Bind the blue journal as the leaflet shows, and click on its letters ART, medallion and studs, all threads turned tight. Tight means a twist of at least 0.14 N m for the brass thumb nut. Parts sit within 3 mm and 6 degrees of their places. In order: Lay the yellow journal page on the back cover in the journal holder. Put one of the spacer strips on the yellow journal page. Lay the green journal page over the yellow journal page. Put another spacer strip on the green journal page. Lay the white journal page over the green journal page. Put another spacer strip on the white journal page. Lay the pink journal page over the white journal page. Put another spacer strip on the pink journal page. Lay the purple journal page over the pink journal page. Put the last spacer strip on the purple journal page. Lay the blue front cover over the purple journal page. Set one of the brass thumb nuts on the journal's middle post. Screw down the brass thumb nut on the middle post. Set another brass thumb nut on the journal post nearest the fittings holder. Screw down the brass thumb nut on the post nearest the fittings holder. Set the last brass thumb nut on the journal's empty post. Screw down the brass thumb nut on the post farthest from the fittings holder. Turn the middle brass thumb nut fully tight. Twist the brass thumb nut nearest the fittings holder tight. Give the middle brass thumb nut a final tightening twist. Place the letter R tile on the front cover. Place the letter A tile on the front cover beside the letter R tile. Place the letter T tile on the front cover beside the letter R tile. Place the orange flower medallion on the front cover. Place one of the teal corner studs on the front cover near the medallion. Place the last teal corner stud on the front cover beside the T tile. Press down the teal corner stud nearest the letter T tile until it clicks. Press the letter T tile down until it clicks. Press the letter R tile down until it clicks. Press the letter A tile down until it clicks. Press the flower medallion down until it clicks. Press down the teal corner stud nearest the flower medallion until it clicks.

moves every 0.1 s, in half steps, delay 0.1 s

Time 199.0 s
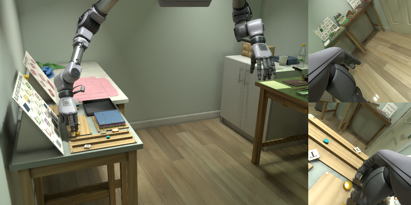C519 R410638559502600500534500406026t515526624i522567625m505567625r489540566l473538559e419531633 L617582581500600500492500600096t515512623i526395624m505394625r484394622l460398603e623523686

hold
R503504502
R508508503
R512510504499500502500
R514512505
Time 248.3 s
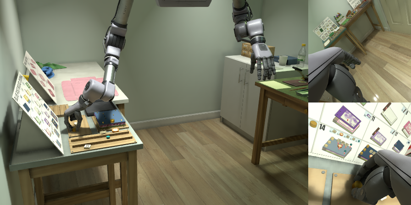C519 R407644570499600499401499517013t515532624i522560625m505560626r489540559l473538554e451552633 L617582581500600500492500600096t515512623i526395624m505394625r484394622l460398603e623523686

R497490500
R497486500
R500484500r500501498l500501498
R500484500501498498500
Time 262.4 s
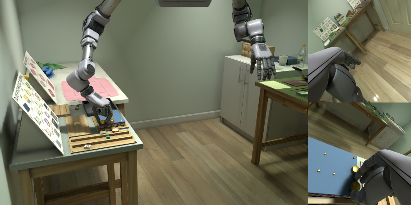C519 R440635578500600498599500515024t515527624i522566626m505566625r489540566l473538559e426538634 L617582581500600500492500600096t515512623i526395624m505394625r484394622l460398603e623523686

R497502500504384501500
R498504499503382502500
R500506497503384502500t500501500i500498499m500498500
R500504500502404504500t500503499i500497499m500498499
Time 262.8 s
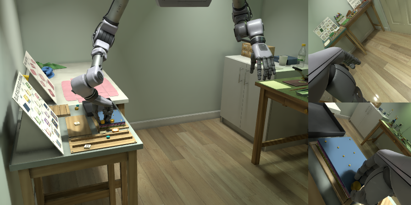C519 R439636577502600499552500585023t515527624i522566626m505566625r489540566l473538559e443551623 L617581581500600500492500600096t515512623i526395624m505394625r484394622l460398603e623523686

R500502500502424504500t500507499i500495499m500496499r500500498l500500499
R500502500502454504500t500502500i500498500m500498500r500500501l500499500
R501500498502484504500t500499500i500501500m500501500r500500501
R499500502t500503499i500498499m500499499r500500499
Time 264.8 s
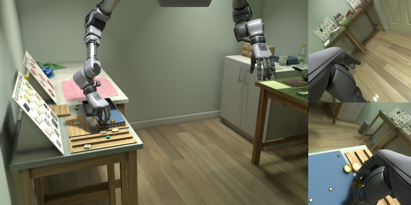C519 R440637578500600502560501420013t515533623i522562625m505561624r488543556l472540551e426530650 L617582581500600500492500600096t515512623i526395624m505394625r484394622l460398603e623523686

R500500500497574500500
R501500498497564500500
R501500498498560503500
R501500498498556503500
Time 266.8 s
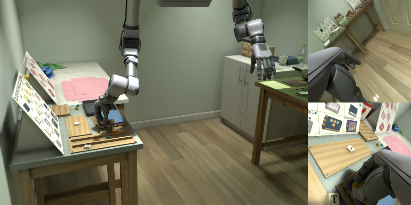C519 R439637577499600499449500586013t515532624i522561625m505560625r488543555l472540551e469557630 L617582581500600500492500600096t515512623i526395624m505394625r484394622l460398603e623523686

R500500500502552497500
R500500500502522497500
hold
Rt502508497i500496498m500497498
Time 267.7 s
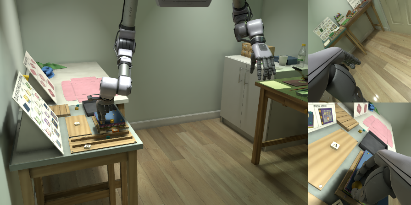C519 R439637577500600500462500592016t515531624i522562625m505562625r488543555l472540551e465557627 L617582581500600500492500600096t515512623i526395624m505394625r484394622l460398603e623523686

R501496498500420500500t500498500i500502500
R501494498500400500500t500497500i500502500m500502500
R502496501499388502500t500498500
R502498501499384502500i500502500r500500501
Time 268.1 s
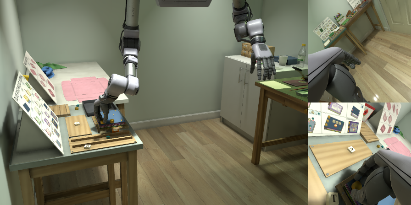C519 R439636577501600501414500552021t515528624i522565625m505564625r488543555l472540551e473555640 L617581581500600500492500600096t515512623i526395624m505394625r484394622l460398603e623523686

R502498501500384500500m500501500r500498505l500499504
R500498500498384499500r500499505l501498505
R500498500497384500500r500499505l500498506
R502500501498384499500m500501500r500499505l500499505
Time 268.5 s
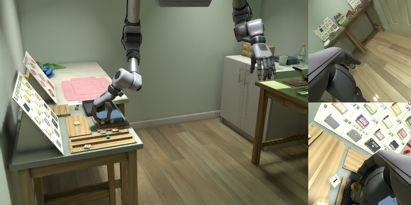C519 R440635577500600502405500469023t515528624i522566625m505565625r488542560l473538555e468547657 L617582581500600500492500600096t515512623i526395624m505394625r484394622l460398603e623523686

R502500501497382498500r500499505
R500498503497384498500r500499504
R500498503500404497500
R500498500498428499500
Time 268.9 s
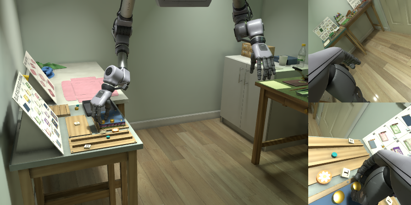C519 R440636577499600501461501408023t515528624i522566625m505566625r489540566l473538559e453538664 L617582581500600500492500600096t515512623i526395624m505394625r484394622l460398603e623523686

R498498499498442499500
R497500500500448497500
R497500500500448500500
R499500502500444500500
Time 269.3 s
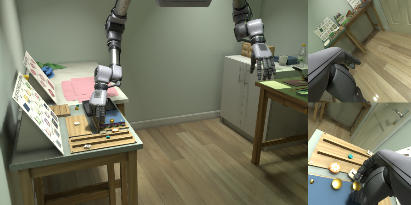C519 R440635577500600500503500400023t515528624i522566625m505566625r489540566l473538559e444535662 L617582581500600500492500600096t515512623i526395624m505394625r484394622l460398603e623523686

R500500503501442498500
R502500501501442498500
R502500501502436501500
R500500500502424501500
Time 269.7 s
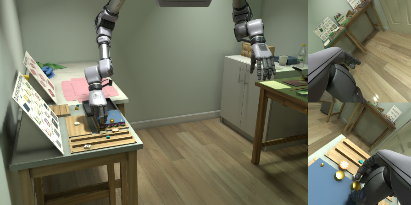C519 R440636578500600500545500411023t515528624i522566625m505566625r489540566l473538559e430530655 L617582581500600500492500600096t515512623i526395624m505394625r484394622l460398603e623523686

R498498499501414498500
R498498499502402497500
R500500500502392497500
R498500499501386498500
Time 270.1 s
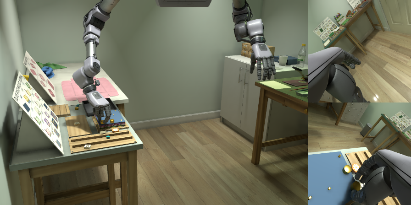C519 R440635577500600499595500468023t515528624i522566625m505566625r489540566l473538559e422532641 L617582581500600500492500600096t515512623i526395624m505394625r484394622l460398603e623523686

R497500500503384500500
R497500500504382501500
R498502499503384502500
R500504500503384502500
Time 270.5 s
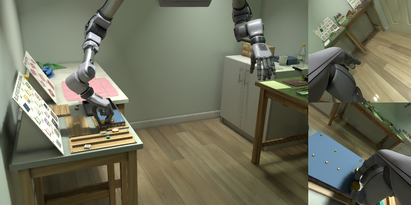C519 R439635577501600499591500542023t515528624i522566625m505566625r489540566l473538559e432544628 L617582581500600500492500600096t515512623i526395624m505394625r484394622l460398603e623523686

R500506500503384502500t500499500
R500504500503398502500i500501500m500501500
R500504500503418502500t501504500i500498500m500499500r500500499
R500502500502448504500t500501500i500499500r500499500
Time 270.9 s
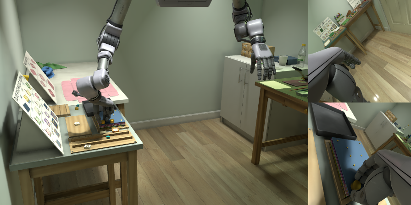C519 R439636577502600499534500594024t515527624i522567625m505567625r489540566l473538559e450554622 L617581581500600500492500600096t515512623i526395624m505394625r484394622l460398603e623523686

R500500500502478504500t500503500i500496500m500496500r500499500
Rt500503500i500496500r500500501
Ri500496500m500496500r500501500
Rt500503500i500497500
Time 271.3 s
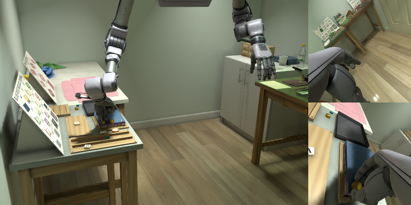C519 R439636577500600500518500598016t515531624i522562625m505563625r489540566l473538559e453555622 L617582581500600500492500600096t515512623i526395624m505394625r484394622l460398603e623523686

Rt500503499i500499499m500499499r500500499
Rt501508498i500497499m500498499r500500497l500500498
R500500500500502500500t501511496i500495498m500496498
R500502500500522500500r500500497l500500497
R499502502500548500500t501511497i499494499m500495499r500500497
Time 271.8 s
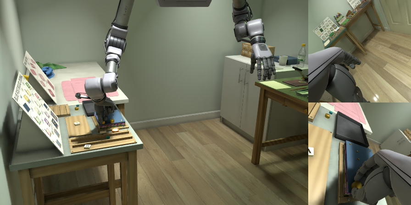C519 R439637577500600500524500597014t515533623i522562625m505562624r489540563l473538557e452554621 L617582581500600500492500600096t515512623i526395624m505394625r484394622l460398603e623523686

R499500502500578500500i499494498l500500498
R500502503500602500500t502511497i499493498m500495498r500500497l500500498
R500500503500612500500l500500498
R500500503498618499500r500501497l500501498
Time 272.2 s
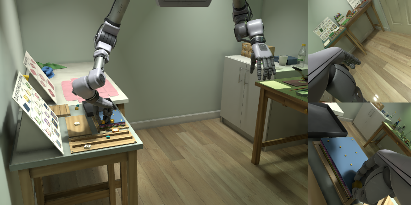C519 R439637577499600500580500560013t515533624i522561625m505561624r489540559l473538554e436547626 L617582581500600500492500600096t515512623i526395624m505394625r484394622l460398603e623523686

R500500503498618499500l500501498
R502500501498616499500
R502500501498618499500r500501498l500501498
R502500501498616499500
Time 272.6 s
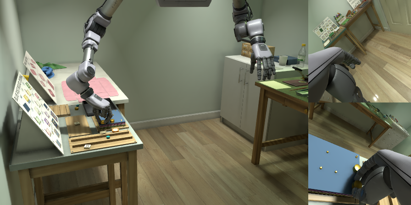C519 R439637578499600501597501478013t515533624i522561625m505561624r488541557l473539552e424534639 L617582581500600500492500600096t515512623i526395624m505394625r484394622l460398603e623523686

R502500501498610499500
R502502501497596500500
R500502500497590500500
R501500498497576500500
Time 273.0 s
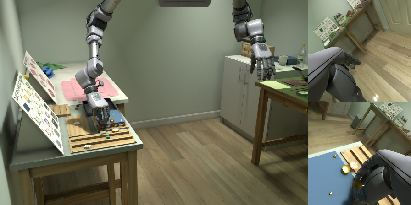C519 R440637578500600501555501417013t515533624i522561625m505561624r488542556l472539551e428531653 L617582581500600500492500600096t515512623i526395624m505394625r484394622l460398603e623523686

R501500498499564502500
R501500498498560503500
R501500498498556503500
R501500498499554502500
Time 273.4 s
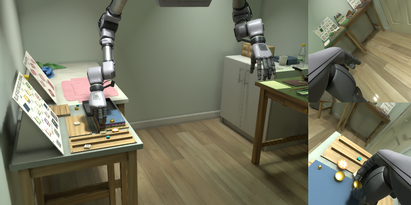C519 R440637578500600501513501401013t515533624i522561625m505561624r488542556l472539551e443535661 L617582581500600500492500600096t515512623i526395624m505394625r484394622l460398603e623523686

R501500498499552502500
R501500498499550502500
R501500498497550500500
R501502498497566500500
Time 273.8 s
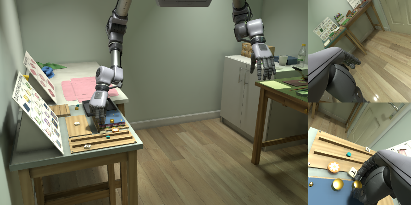C519 R440637577500600501475501403013t515533624i522561625m505561624r488542556l472539551e451538663 L617582581500600500492500600096t515512623i526395624m505394625r484394622l460398603e623523686

R500500497499592502500
R500500497500610500500
R498500496500614500500
R498500496499616502500
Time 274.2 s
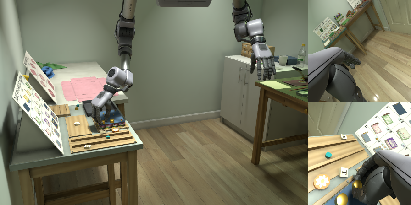C519 R440637577501600500410501456013t515533624i522561625m505561624r488542556l472539551e466545659 L617582581500600500492500600096t515512623i526395624m505394625r484394622l460398603e623523686

R500500497500614503500
R498500499502616501500
R497500498503616500500
R497500498503618500500
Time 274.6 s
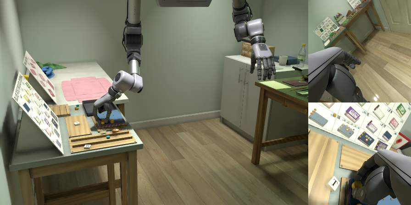C519 R440637577500600499405500530013t514533624i522561625m505561624r488542556l472539551e473554643 L617581581500600500492500600096t515512623i526395624m505394625r484394622l460398603e623523686

R497500500503616500500
R497500500503604500500
R497500500503588500500
R497500500503560500500t503512496m500497499r500501500l500501500
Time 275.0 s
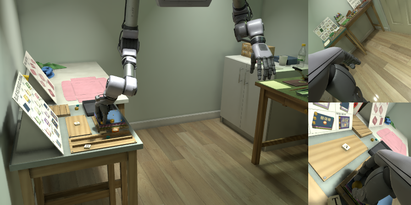C519 R439637577499600499452500588013t514533624i522561625m505561624r488542556l472539551e467557628 L617581581500600500492500600096t515512623i526395624m505394625r484394622l460398603e623523686

R499500502502528497500
R499500502
R499500502501500498500
hold
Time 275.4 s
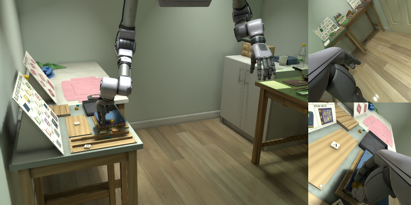C519 R439637577500600500463500593013t515533623i522561625m505561624r488543556l472540551e465557626 L617581581500600500492500600096t515512623i526395624m505394625r484394622l460398603e623523686

hold
Rt501506498i500497499m500498499
Rt499500500i500499500m500499500
R500498500500484500500t500499500i500501500m500501500
R500496500500458500500
R503496500500428500500t501500500i500501500m500501500
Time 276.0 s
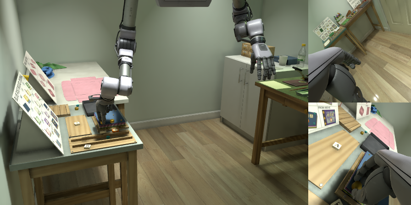C519 R439637577500600500450500587017t515530624i522562625m505562624r488543556l472540551e467557628 L617582581500600500492500600096t515512623i526395624m505394625r484394622l460398603e623523686

R502494501500402500500t500499500i500501500m500501500
R502496501498388499500i500502500m500502500
R502496501498384499500
R503498500499382502500t500499500i500502500r500499503l500499503
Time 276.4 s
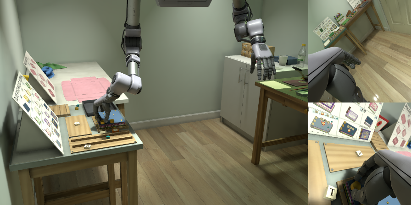C519 R440636577501600501404501527019t515530624i522564625m505564624r488543556l472540551e473554644 L617582581500600500492500600096t515512623i526395624m505394625r484394622l460398603e623523686

R503500500497382500500t500498500i500502500m500502500r500498506l501498505
R502500501498382499500r500497507l501498506
R499498502498384499500m500501501r500498506
R502498501497384498500t500499501m500501501l500499503
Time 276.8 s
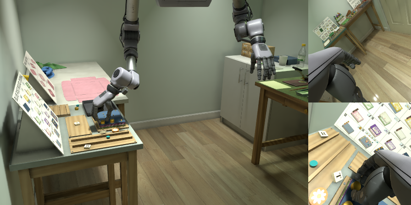C519 R440636577500600502417501444023t515528624i522566625m505566625r489540563l473538557e465545660 L617582581500600500492500600096t515512623i526395624m505394625r484394622l460398603e623523686

R502498501497382498500r500500502
R500500503498400499500
R499498502498426499500r500500501l500500501
R498498499500444497500
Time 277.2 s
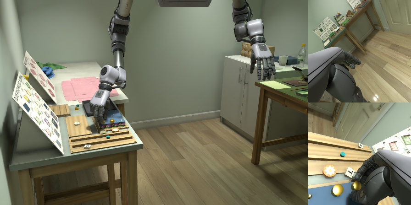C519 R440636578499600501477501403024t514527625i522566625m505566625r489540565l473537559e451538664 L617582581500600500492500600096t515512623i526395624m505394625r484394622l460398603e623523686

R498498499500450497500
R498500499500450500500
R499500502500446500500
R499500502500444500500
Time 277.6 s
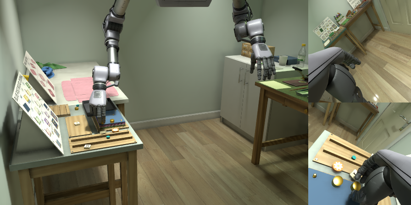C519 R440636577500600500515500401024t515527625i522566625m505566625r489540566l473537559e442534662 L617582581500600500492500600096t515512623i526395624m505394625r484394622l460398603e623523686

R500500503500440500500
R502500501501438498500
R500500500503428500500
R498500499503416500500
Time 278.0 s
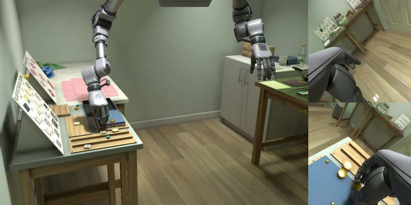C519 R440636578499600500566501425024t515527625i522566625m505566625r489540566l473537559e428530653 L617582581500600500492500600096t515512623i526395624m505394625r484394622l460398603e623523686

R500498500501406498500
R500498500501396498500
R498500499501388498500
R498500499503386500500
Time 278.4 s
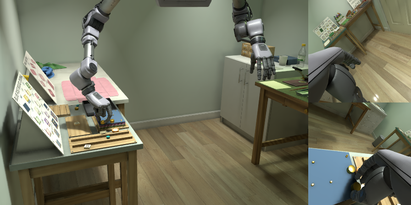C519 R440636577500600498600500493024t515527625i522566625m505566625r489540566l473537559e423534639 L617582581500600500492500600096t515512623i526395624m505394625r484394622l460398603e623523686

R497500500503382500500
R497502500504384501500
R497504500503384502500
R498506499503386502500
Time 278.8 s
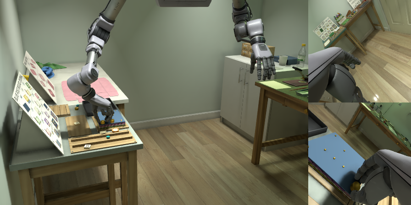C519 R439636577501600498577500564024t515527625i522566625m505566625r489540566l473537559e436546627 L617582581500600500492500600096t515512623i526395624m505394625r484394622l460398603e623523686

R498506499503392502500t501502500m500499500
R501504498503410502500t501507498i500498499m500497499l500500499
R502502501504438505500t500502500i500499500m500499500l500501500
R499500502502470504500t500503500i500497500m500496500
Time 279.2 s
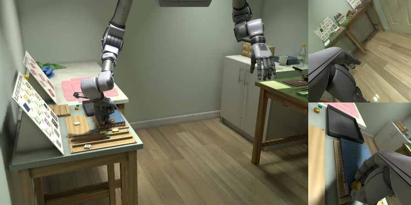C519 R440637577501600500522500598019t515531624i522565625m505564625r489540566l473538559e452554622 L617581581500600500492500600096t515512623i526395624m505394625r484394622l460398603e623523686

R499500502502492504500t500498501m500496501l500500501
Rt500499500i500496500m500496500
Rt500503499i500501500m500500499
Rt500509497i500499499m500498498r500501499l500500498
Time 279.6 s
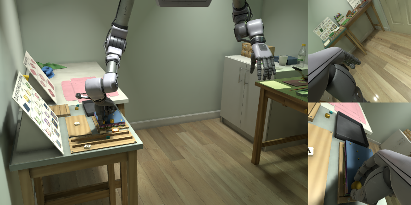C519 R439637577500600500518500598017t515530625i522562625m505561625r489540566l473538560e453555622 L617582581500600500492500600096t515512623i526395624m505394625r484394622l460398603e623523686

Rt501512497i500498499m500497498r500500497
R500500500500500500500l500500497
R499500502500512500500t501509498r500500497
R500500503500540500500i500497499m500496499r500500497l500500498
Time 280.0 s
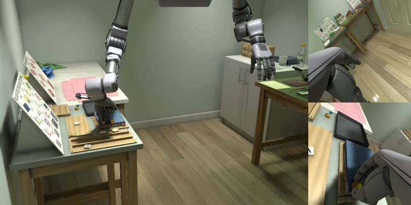C519 R439637577500600500525500597014t515533624i522563625m505561625r489540562l473538557e452555621 L617581581500600500492500600096t515512623i526395624m505394625r484394622l460398603e623523686

R500500503500572500500l500500498
R500502503500596500500t501510497i500496499r500500497l500500498
R500502503498610499500t501511497m500495498l500500498
R500500503498616499500t502513496i500495499r500501497l500501498
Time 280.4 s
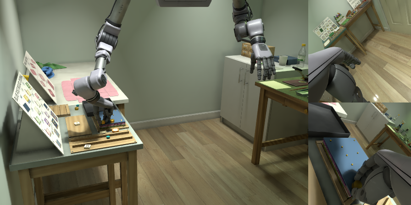C519 R439637577499600500576501564014t515533624i522562624m505561625r489540559l473538554e438548625 L617582581500600500492500600096t515512623i526395624m505394625r484394622l460398603e623523686

R502500504500618497500l500501498
R503500502500620497500m500494498r500501498l500501498
R503500502498618499500
R503500502498618499500
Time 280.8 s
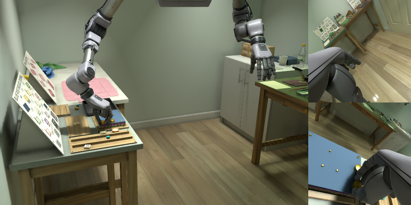C519 R440637578499600501596501472014t515533624i522562625m505561625r488541556l473539552e425535638 L617582581500600500492500600096t515512623i526395624m505394625r484394622l460398603e623523686

R502500501498612499500r500502499l500501499
R502500501497602500500
R502500501499592502500
R502500501497578500500
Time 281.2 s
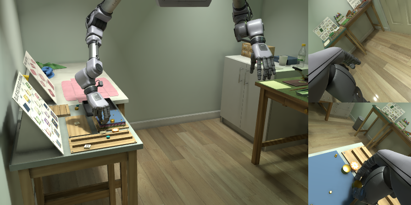C519 R440637578500600502559501419013t515533624i522562625m505561625r488543555l472540551e428531652 L617582581500600500492500600096t515512623i526395624m505394625r484394622l460398603e623523686

R503500500497566500500
R501500498499558502500
R501500498499558502500
R501500498499556502500
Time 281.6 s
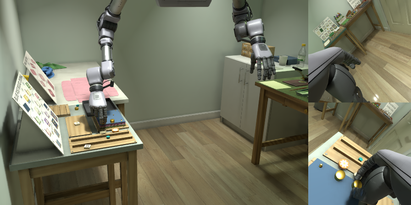C519 R440637578500600501516501401013t515533624i522562625m505561625r488543555l472540551e441535661 L617582581500600500492500600096t515512623i526395624m505394625r484394622l460398603e623523686

R501500498499552502500
R503500500499550502500
R504500498497550500500
R502500497497552500500
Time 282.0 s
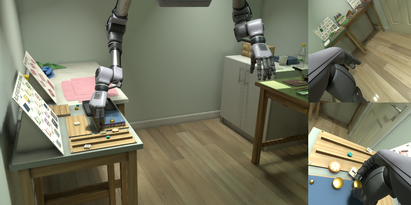C519 R440637578500600501479501402013t515533624i522562625m505561625r488543555l472540551e451538663 L617582581500600500492500600096t515512623i526395624m505394625r484394622l460398603e623523686

R501500498499558502500
R501500498499562502500
R501500498500542500500
R501500498500518500500
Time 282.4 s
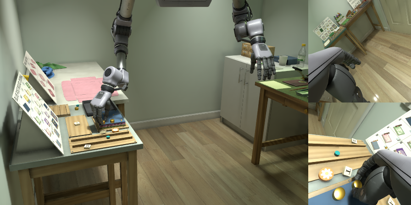C519 R440637577500600500443500418013t515533624i522562625m505561625r488543555l472540551e458541663 L617582581500600500492500600096t515512623i526395624m505394625r484394622l460398603e623523686

hold
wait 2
Rt501511497m500494497
hold
R498500499500508500500
